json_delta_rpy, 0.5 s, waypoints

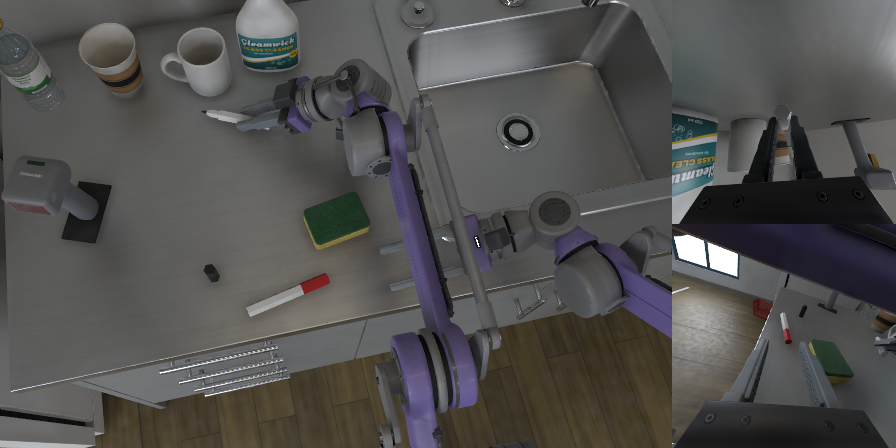R 427 159 71, 0 96 -29, 98 6 19, 44. L 747 332 31, 31 74 -60, -92 39 1, 18. Camera 191 316 945, 34 -9 -93, -21 -98 2

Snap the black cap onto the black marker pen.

{"right": {"position": {"x": 31.2, "y": 76.0, "z": 15.3}, "rotation": {"roll": -7.8, "pitch": 4.8, "yaw": -5.5}}, "left": {"position": {"x": -52.9, "y": 35.6, "z": 30.2}, "rotation": {"roll": -15.6, "pitch": 8.8, "yaw": -25.4}, "grip": 0.00}}
